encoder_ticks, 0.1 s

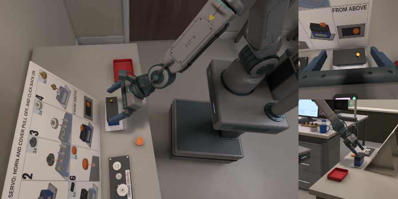R joints -15 25 13 117 -117 17 -56, 610 226 97, 71 14 -69, 20 -98 0, 110. Torso joints 424. Camera 512 528 688, -5 -50 -87, -99 -5 9
1878,2334,2201,3383,722,2241,1414,110,424

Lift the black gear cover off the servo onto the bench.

1907,2365,2237,3391,645,2274,1480,110,424
